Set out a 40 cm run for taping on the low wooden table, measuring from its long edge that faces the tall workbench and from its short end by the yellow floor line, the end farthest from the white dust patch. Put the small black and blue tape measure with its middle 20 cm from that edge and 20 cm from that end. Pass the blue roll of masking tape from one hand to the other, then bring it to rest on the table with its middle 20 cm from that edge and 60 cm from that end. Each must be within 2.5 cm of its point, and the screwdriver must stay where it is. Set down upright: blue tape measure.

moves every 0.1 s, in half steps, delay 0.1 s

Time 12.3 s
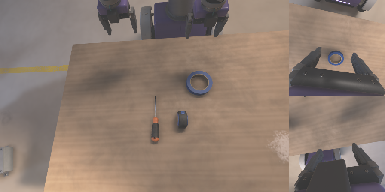C571 R467615351500600500400500500094e471489384 L543621346500600500600500500094e559497379

hold
R500506500 L500504500
R500518500e500518500 L500518500e500518500
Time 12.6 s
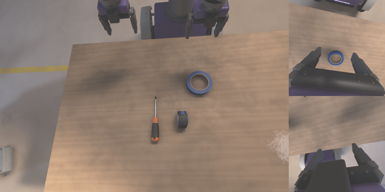C571 R467615351500600500400500500094e471489384 L543621346500600500600500500094e559497378

R500534500e500534503 L500534500e500536500
R500546500e500546500 L500548500e500546500
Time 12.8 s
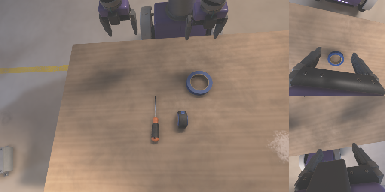C571 R467621351500600500400500500094e471493384 L543626346500600500600500500094e559501378

R500552500e500550494 L499552499e497550497
R500548500e499546496 L500548500e497546497
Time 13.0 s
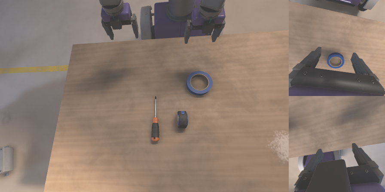C571 R467625351500600500400500500094e471499383 L542631346500600500600500500094e559506378

R500542500e499542499 L500542500e500540500
R500538500e500538500 L500538500e501540501
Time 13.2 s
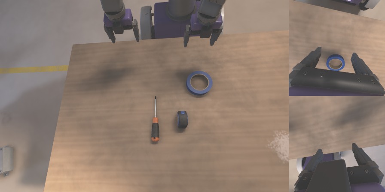C571 R467631351500600500400500500094e471503383 L543637346500600500600500500094e559511378

R500534500e501536504 L500534500e503536503
R500522500e501526507 L500522500e503524506
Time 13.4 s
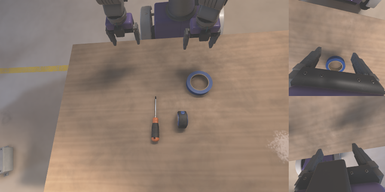C571 R467634351500600500400500500094e471507384 L543640346500600500600500500094e559515378

hold
hold
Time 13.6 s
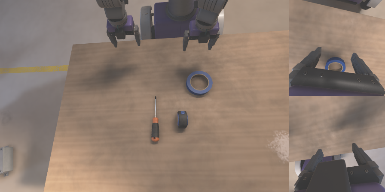C571 R467635352500600500400500500094e471509384 L543641346500600500600500500094e559516379

hold
hold
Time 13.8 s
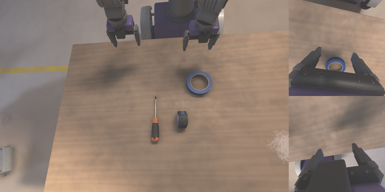C571 R467635351500600500400500500094e471509384 L543640346500600500600500500094e559516379

hold
R510500487497500500474 L508500500501494501500
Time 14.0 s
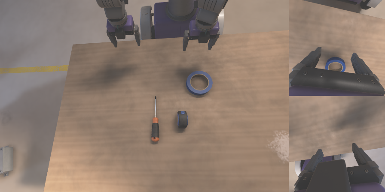C571 R467635351500600500400500500094e471509384 L543640346500600500600500501094e559516379

R521502470492500500500 L518500502503488500500
R537504447486498500500 L533500502504478501500
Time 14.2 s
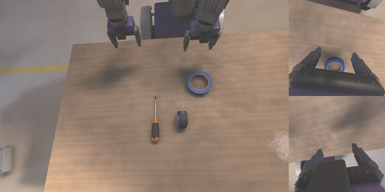C571 R469635348500600497400500500094e472509383 L544640346500600501600500505094e560516378

R549506427479498498500 L547500502506470503500
R559504414475498500500 L555502502508466503500
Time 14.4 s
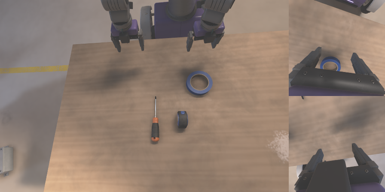C571 R474635341500599490400500499078e476511381 L549640346498600503599501516094e564516377

R563504410475498500500 L555500502508464503500
R563504407473498498500 L555500502507462504500
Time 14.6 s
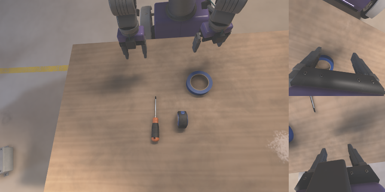C571 R481636331500598480400500498068e481513379 L555640346497600506596502529094e569516376

R563504407473498498500 L557500503508462503500
R564504409473500498500 L555500502508464503500
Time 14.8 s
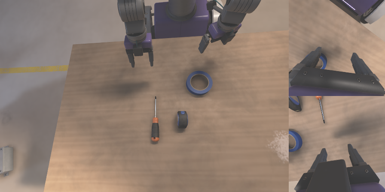C571 R488636320501596471400501497068e486516376 L562640347494600508590502543094e575516376

R563504410473500498500 L555500502508464503500
R562502409473498501500 L554500500507464504500
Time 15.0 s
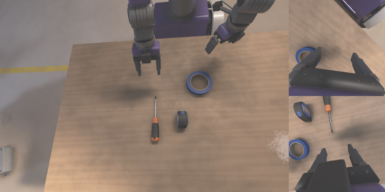C571 R495637310502592461400501498068e492520373 L568640347492599510583501555094e580516376

R562502409473498501500 L550500499506466503500
R563502410473498498500 L537500500504476501500
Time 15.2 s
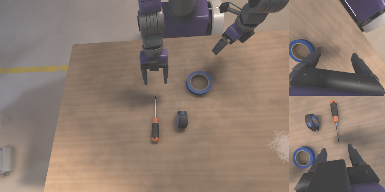C571 R504637298502587450400500496068e499524371 L574640347489599511574501567094e584516376

R560502410473498498500 L521500502504486501500
R562502409473498498500 L510500501503492500500
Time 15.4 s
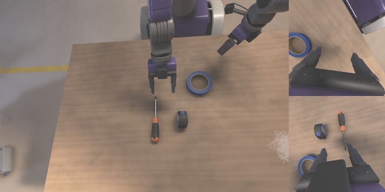C571 R511637288503581442400501496068e505530370 L576640347488598512571500571094e587517376

R563504410472498500500
R556508414475500500500 L500500500
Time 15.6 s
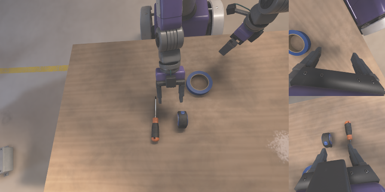C571 R518638278504575434400500495068e511538369 L576640347488599512570500571094e587517376

R553510423477500500500
R540512444480498500500
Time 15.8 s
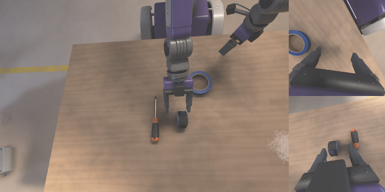C571 R522639271504571430400500495068e516547368 L576640347488599512570500571094e587517376

R524512465486498500500
R509508483
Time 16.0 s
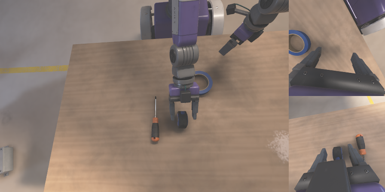C571 R525640267504567426400500494068e518553368 L576640347488599512570500571094e587517376

hold
hold
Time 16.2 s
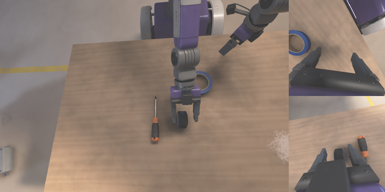C571 R525641267504567426400500494068e518554368 L576640347488599512570500571094e587517376

hold
R500510500500502500484
R500524500497504500500
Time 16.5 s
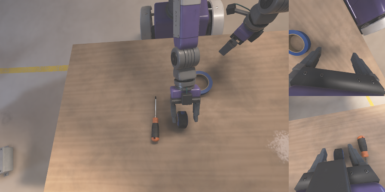C571 R525641267504567426400500494068e518555368 L576640347488599512570500571094e587517376

R500544500494506500500
R499558499492508500500
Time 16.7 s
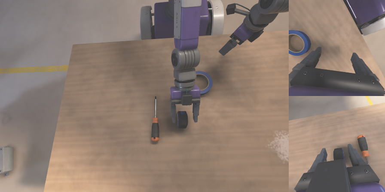C571 R525644267503566425400500496065e520560369 L576640347488599512570500571094e587517376

R499560499494508500500
R500552500497504500500
